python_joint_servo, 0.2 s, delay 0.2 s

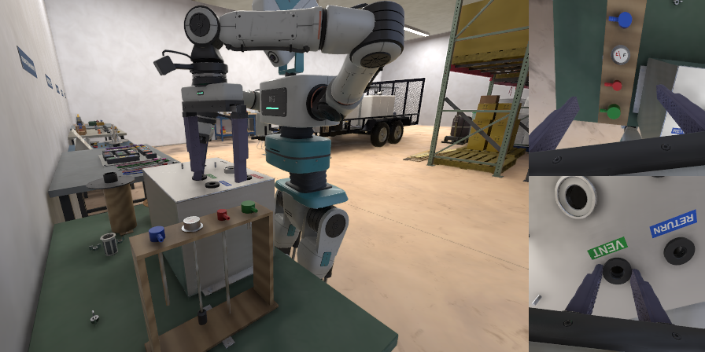R joints 102 -2 -97 84 -88 87 -75, 449 69 310, 19 -7 -98, 33 95 0, 46. L joints 131 58 -122 94 -70 92 -123, 460 360 392, 0 0 -100, 44 -90 0, 128. Torso joints 399. Base. Camera 576 847 522, -40 -87 -28, -91 42 -2
right.servo_j([1.787, -0.039, -1.686, 1.464, -1.543, 1.525, -1.315])
right.gripper.move(0.046)
left.servo_j([2.283, 1.010, -2.138, 1.641, -1.214, 1.609, -2.155])
left.gripper.move(0.128)
torso.move(0.399)
base.move(0.000, 0.000, 0.000)

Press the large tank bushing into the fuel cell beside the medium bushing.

right.servo_j([1.784, -0.038, -1.689, 1.467, -1.544, 1.522, -1.313])
right.gripper.move(0.061)
